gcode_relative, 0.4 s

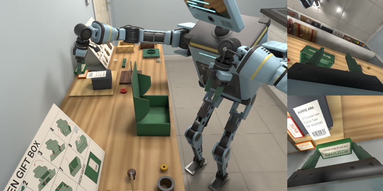R 639 -544 164, 18 -15 -97, 66 75 1, 98. L 406 146 185, 19 -12 -97, 55 83 1, 70. Base. Camera 1161 546 729, -56 -62 -56, -72 69 -4

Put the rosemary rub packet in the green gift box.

T1 G91 G1 X-46.4 Y68.5 Z-3.1 A0.1 B-0.2 C-0.5 S95.6
